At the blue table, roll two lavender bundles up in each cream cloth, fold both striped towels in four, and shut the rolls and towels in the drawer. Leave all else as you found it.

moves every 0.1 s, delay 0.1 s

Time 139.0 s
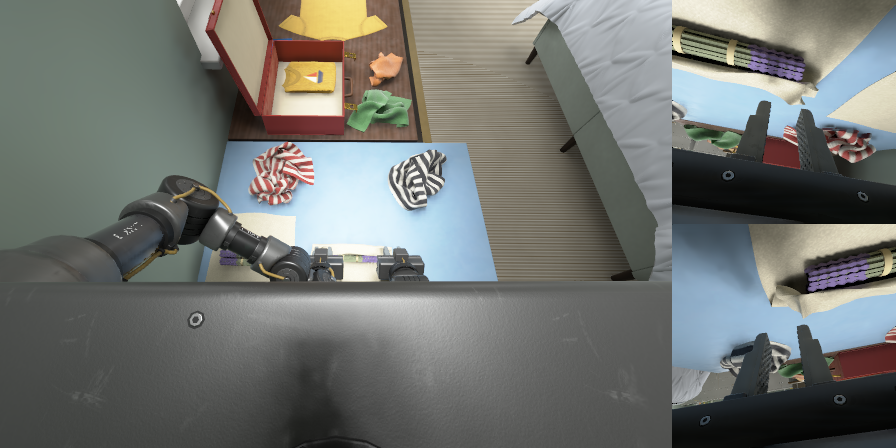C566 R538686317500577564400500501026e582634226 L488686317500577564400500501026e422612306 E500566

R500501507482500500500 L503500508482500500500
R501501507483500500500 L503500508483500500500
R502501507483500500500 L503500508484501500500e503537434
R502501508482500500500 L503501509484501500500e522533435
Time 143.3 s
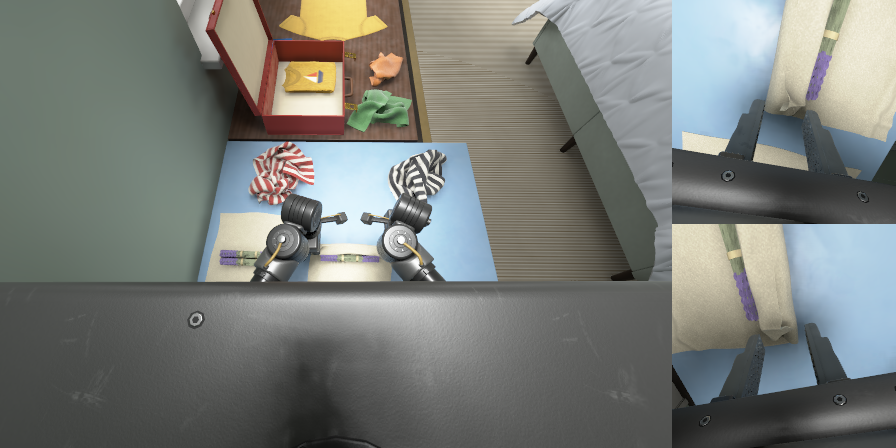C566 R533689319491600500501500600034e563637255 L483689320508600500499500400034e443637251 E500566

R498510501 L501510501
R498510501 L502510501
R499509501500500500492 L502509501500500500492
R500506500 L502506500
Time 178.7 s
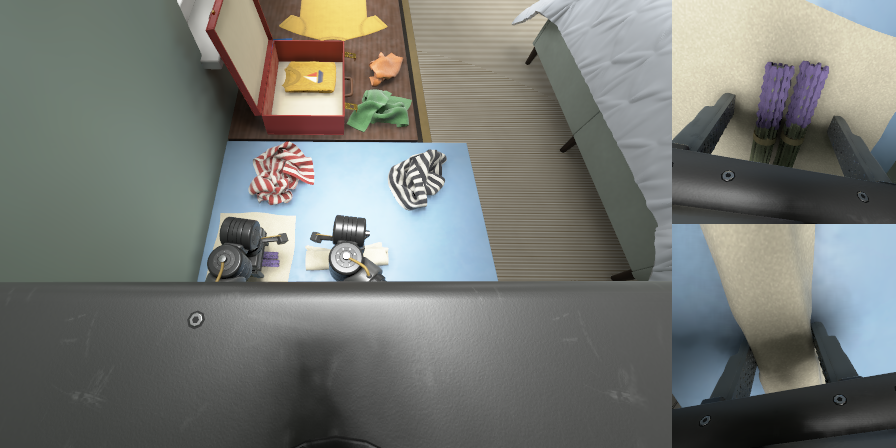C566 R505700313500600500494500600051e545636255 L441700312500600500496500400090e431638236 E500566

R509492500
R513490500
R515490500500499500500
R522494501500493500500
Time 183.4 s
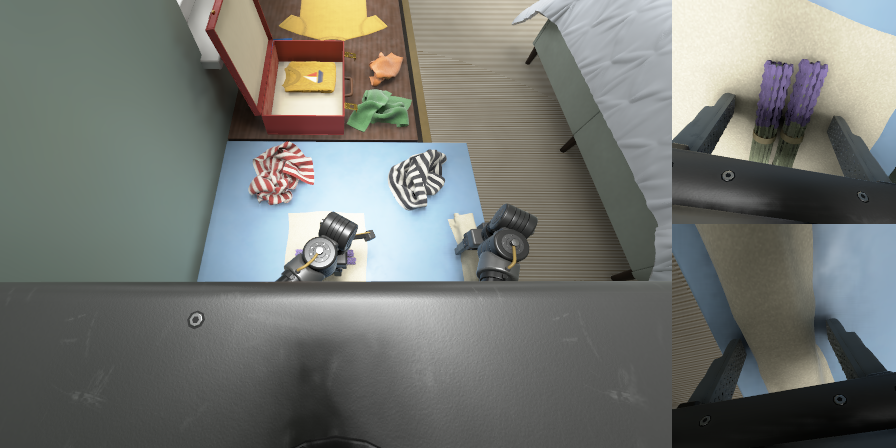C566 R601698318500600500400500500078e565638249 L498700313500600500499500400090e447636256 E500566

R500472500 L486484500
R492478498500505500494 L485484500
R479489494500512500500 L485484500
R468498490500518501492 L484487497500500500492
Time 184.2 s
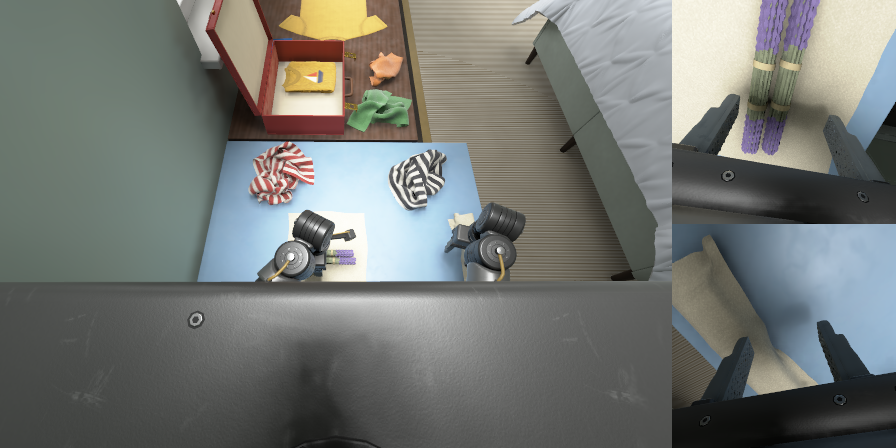C566 R583688312501600501407500536062e566638237 L483690308500600500499500400074e434638248 E500566

R466501489500520501500 L477500484500500501492e483500479
R465501489500520501494e511498487 L477500484
R464501489500520500500e513498489 L477500483500500500492
R465501488500519500495e511498492 L476500484
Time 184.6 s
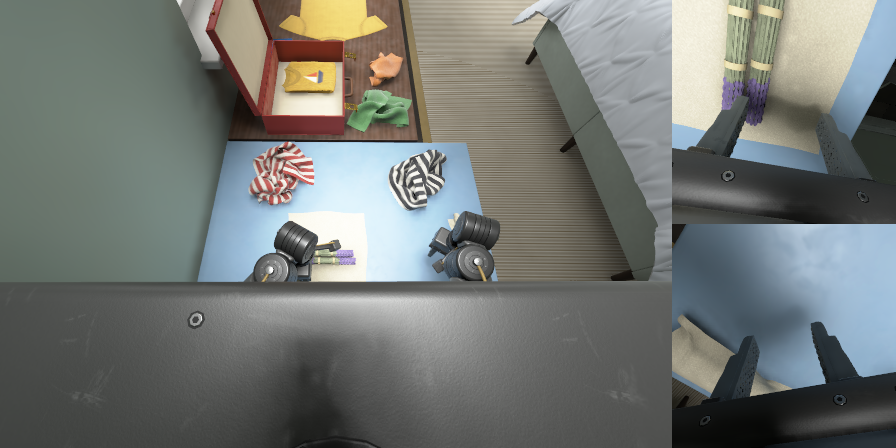C566 R571689308500600501418500558051e568637232 L474690302500600500499500400059e428638242 E500566

R465500489500519501500e510498495 L477499484500500500492
R465500489500520501495e510499498 L477500484
R465501489500520501500 L477500484500500500492
R465501489500520500494 L479502486
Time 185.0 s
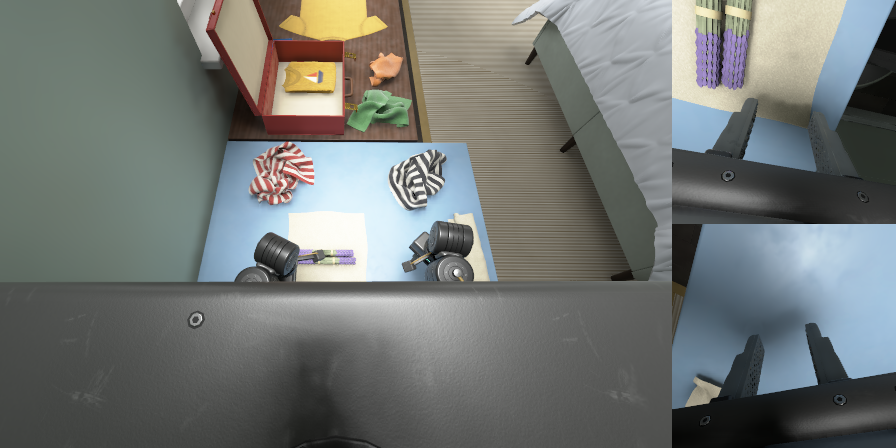C566 R556689304500600501437500578041e573636230 L465690296500600500499500400043e422637233 E500566

R466500489500520501500 L487505490500500500492
R465500489500521501495 L492508493
R465500490500521501500 L494509494500500501492
R465501489500520500495 L495507495
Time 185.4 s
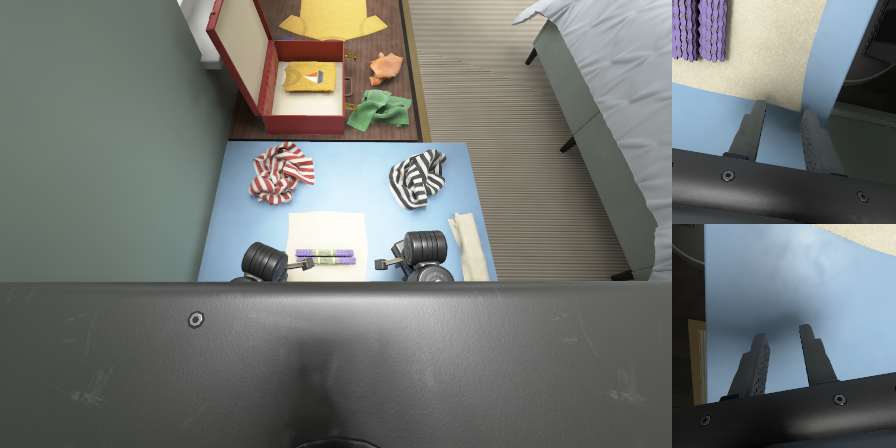C566 R540689299500600501465499594030e579636233 L459693292500600500499500400026e419636225 E500566

R464500489500520501500 L497503497500500500494
R465500489499520501495
R465500489499521501500 L501500500
R469503490500516500500
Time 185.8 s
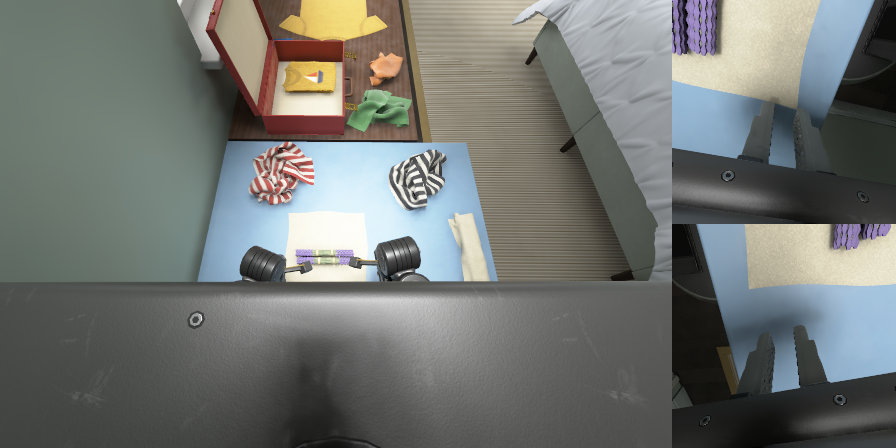C566 R526689294500600500493500600020e578637241 L459694291500600500499500400020e419635224 E500566

R476506493500508500500
R483509496
R485510497
R488508497
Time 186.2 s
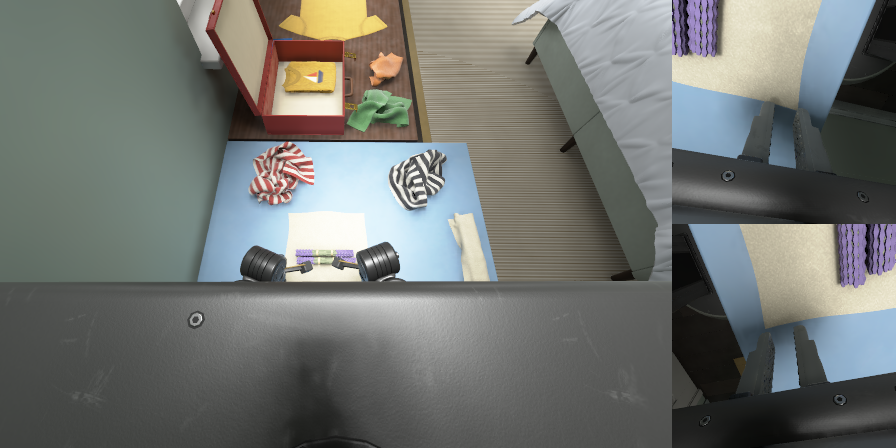C566 R518693292500600500500500600020e574637243 L459694291500600500499500400020e419635224 E500566

hold
hold
R500500500
hold
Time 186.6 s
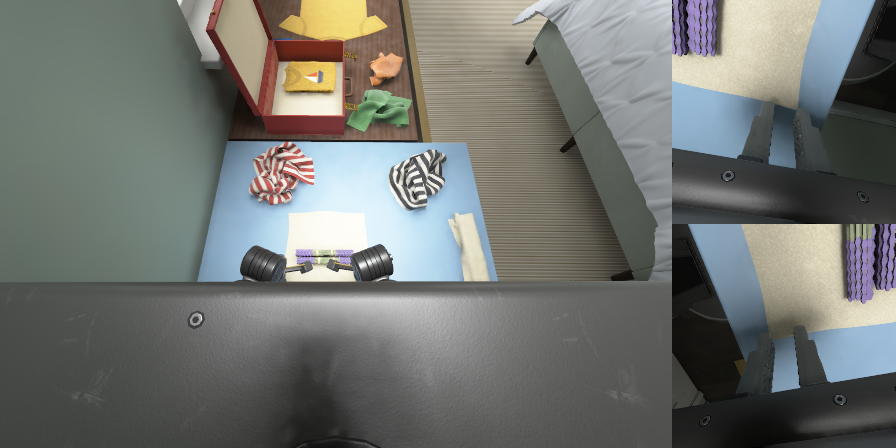C566 R516694292500600500500500600020e572637243 L459694291500600500499500400020e419635224 E500566

R500501499 L500501500
R501509498 L503508499
R501516497 L506515498
R501516497 L505515499
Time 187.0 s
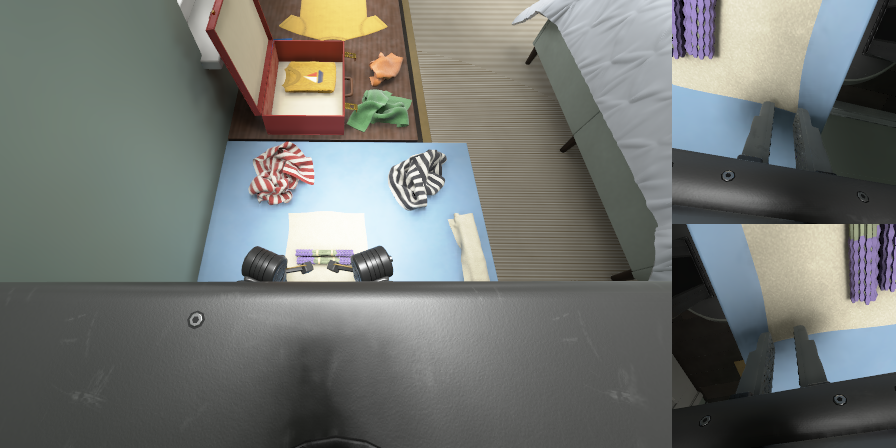C566 R516697291500600500500500600020e571637240 L460697291500600500499500400020e419635225 E500566

R500510499 L502510500
R500506501 L500507500
R500506500 L500506500
hold
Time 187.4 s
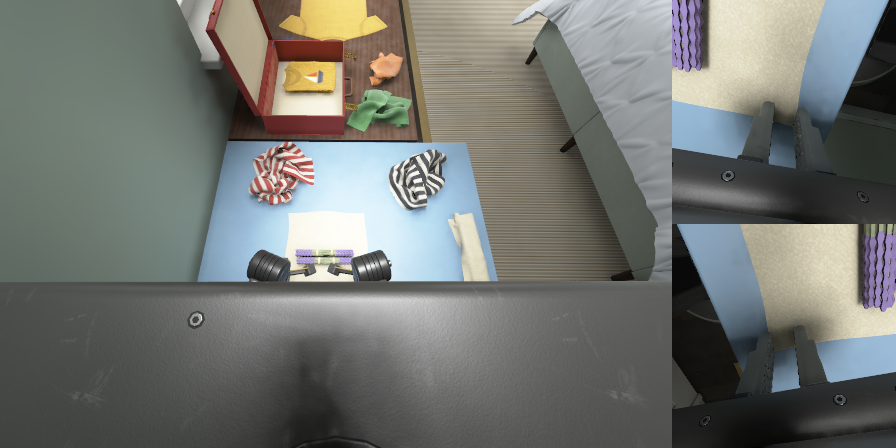C566 R516700291500600500500500600020e568638237 L460700291500600500499500400020e420636225 E500566

R501502500500500500495 L500502500500500500495
L500502501
R500502501500500500492 L500502502500500500492
R500502502
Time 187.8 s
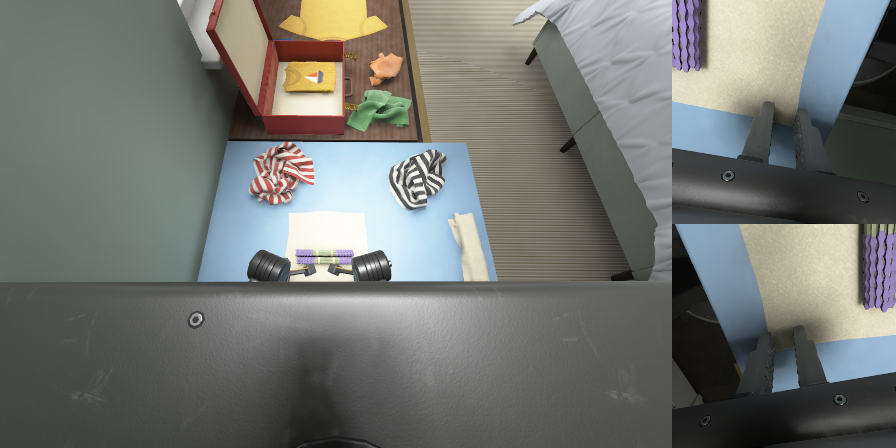C566 R516700291500600500500500600013e568638238 L460700291500600500499500400013e421636225 E500566

R500502503500500500496 L500502502500500500496
R500502503 L500502503
R501502503500500500497 L500502503500500500497
R501502503 L500502503
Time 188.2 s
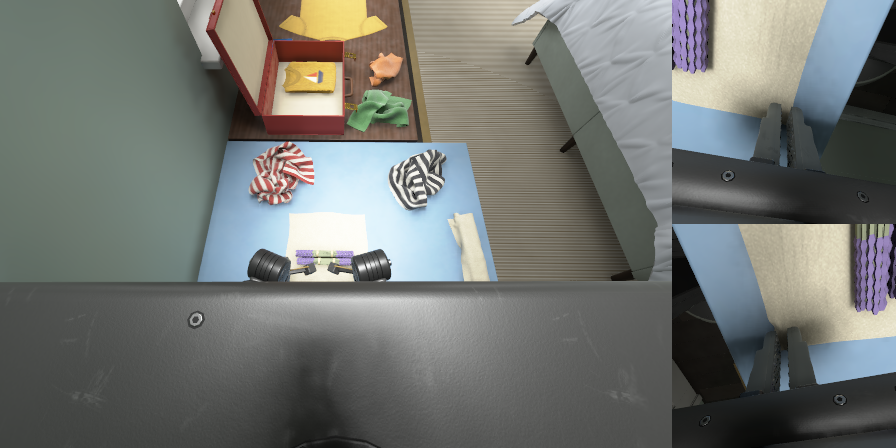C566 R516700292500600500500500600006e568638238 L460700292500600500499500400002e421636226 E500566

R501502503500500500497 L500502503
hold
R501502503 L499502502
L499502502
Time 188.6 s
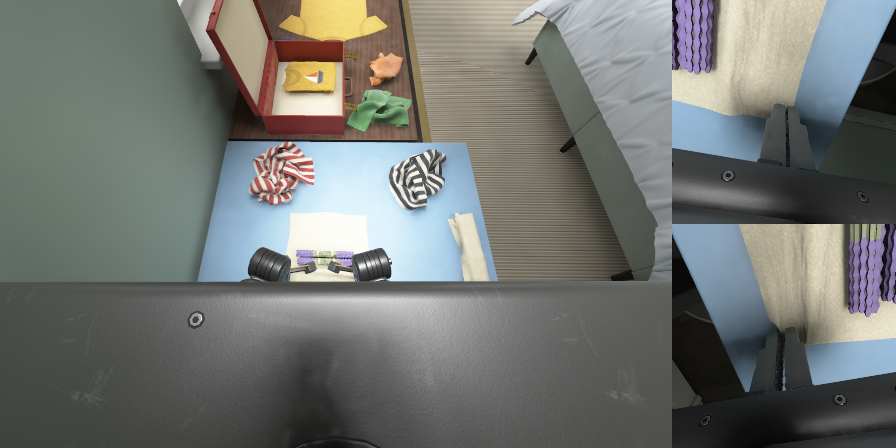C566 R516700293500600500500500600005e567638238 L460700293500600500499500400001e422636226 E500566

hold
hold
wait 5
L499499500
L499497500500500500509
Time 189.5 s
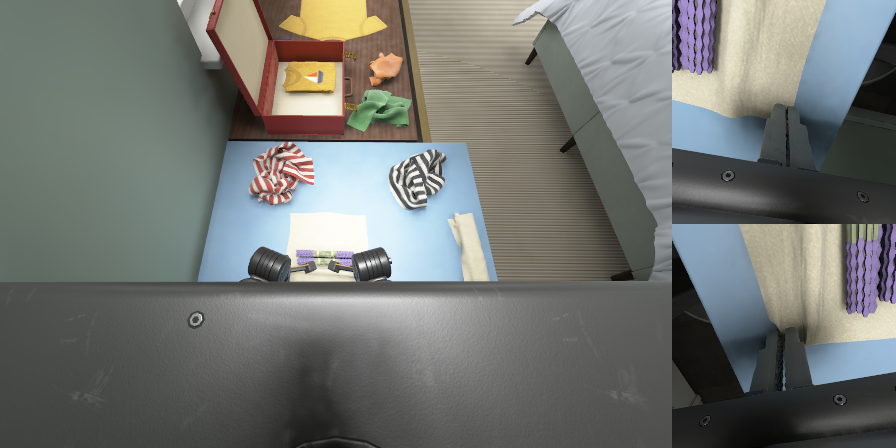C566 R516700293500600500500500600005e567638238 L460700293500600500499500400000e422636226 E500566

L500496500
L500497500500500500514
L500497500
L500497499500500500509
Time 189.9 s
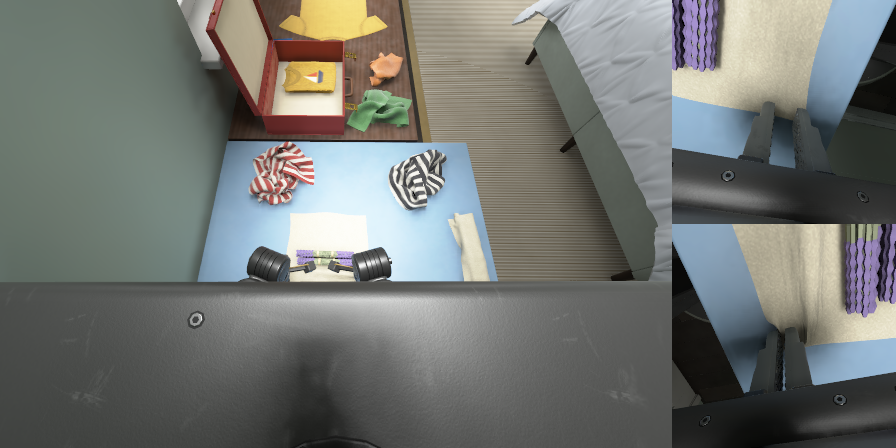C566 R516700293500600500500500600005e567638238 L460699293500600500499500400019e421636226 E500566

L500497499
R500502500 L500497499
L501498500
hold
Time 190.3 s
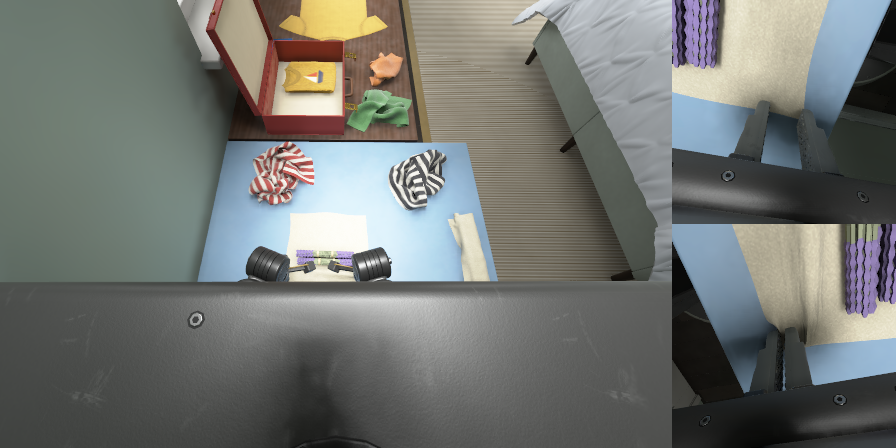C566 R516700293500600500500500600005e567638238 L460698292500600500499500400028e421636226 E500566

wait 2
R501500500
R501498500500500500510
R500497500500500500505
R500497499500500500515
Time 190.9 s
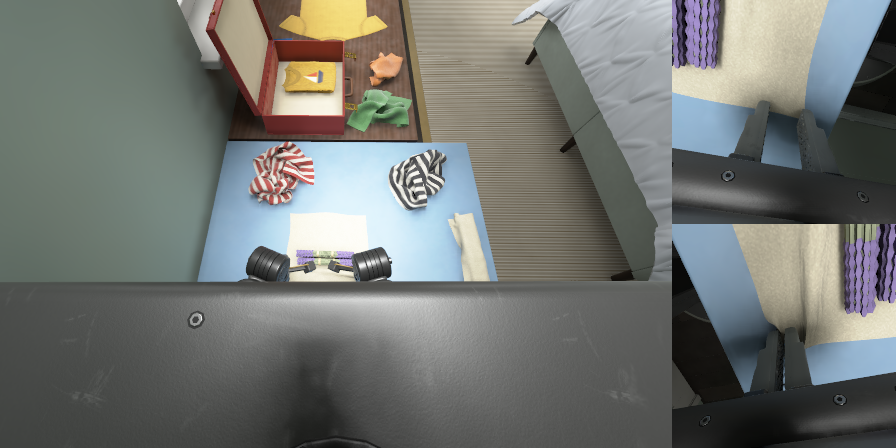C566 R516700293500600500500500600004e568638238 L460698292500600500499500400028e421636226 E500566

R500498499
R500497499500500500519
R500497499
R500497499
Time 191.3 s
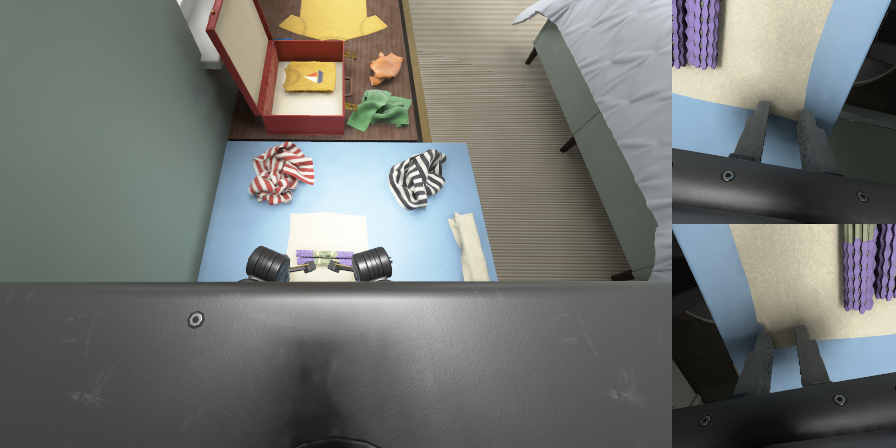C566 R516698292500600500500500600028e569638239 L460698292500600500499500400028e421636226 E500566

hold
R500499500
hold
hold
hold
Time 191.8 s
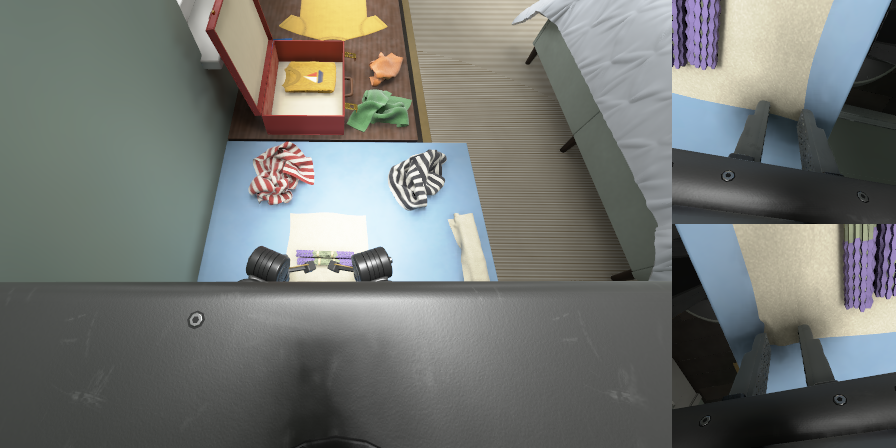C566 R516698292500600500500500600028e569638239 L460698292500600500499500400028e421636226 E500566

R500503501 L502503500
R500505501 L503505500
R500506500 L503506500
R500505500 L501505500
R500504500 L500504500
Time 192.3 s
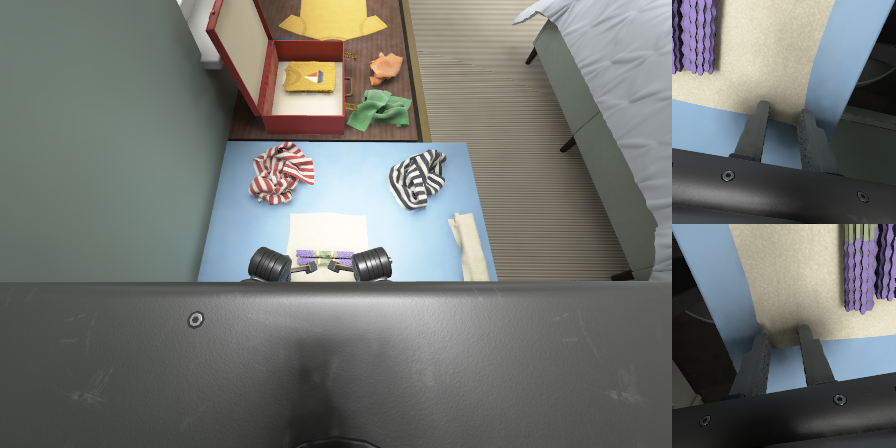C566 R516700292500600500500500600028e568638238 L461700292500600500499500400028e421636226 E500566

R500504500 L500504500
hold
hold
R500502500500500500495 L500502500500500500494
